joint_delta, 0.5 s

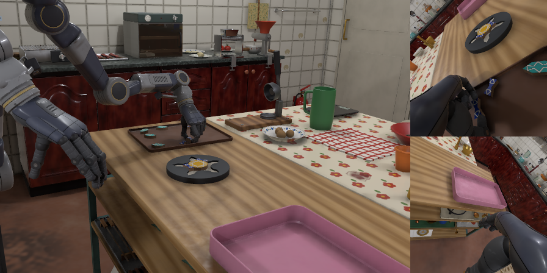R joints 37 16 7 129 26 -115 -27, 352 -345 211, 0 0 -100, 100 0 0, 96, tips 15 -12 123, 21 106 124, 4 106 125, -13 107 122, -28 104 102. L joints 40 41 15 46 27 -93 -102, 472 463 4, 0 0 -100, -64 77 0, 19, tips 17 -22 107, 17 -69 108, 6 -44 69, -10 -40 61, -21 -40 55. Torso joints 583. Base. Camera 635 -970 497, -7 95 -31, 100 8 2

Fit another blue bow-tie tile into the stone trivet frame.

L481480508575504475556485t500498499i500505499m500500495r500499497l500499497 B500500500
